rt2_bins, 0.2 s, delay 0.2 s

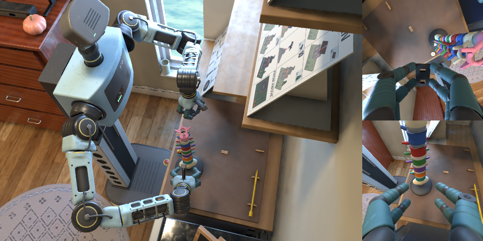R 399 -195 1006, -12 70 -71, 99 17 0, 51, tips 18 -34 131, 19 33 131, -19 34 131, -19 -33 131. L 370 38 1105, 1 0 -100, -54 -84 -1, 22, tips 19 20 130, 19 -19 131, -19 -19 131, -19 19 131. Base. Camera 589 -631 2257, -19 47 -87, 97 24 -8

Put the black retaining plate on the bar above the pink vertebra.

0 128 128 128 128 128 128 139 128 128 128 128 128 128 128 128 128 128 128 128 124 105 150 128 128 92 238 128 128 128 128 128 128 128 128 128 128 128 128 128 128 128
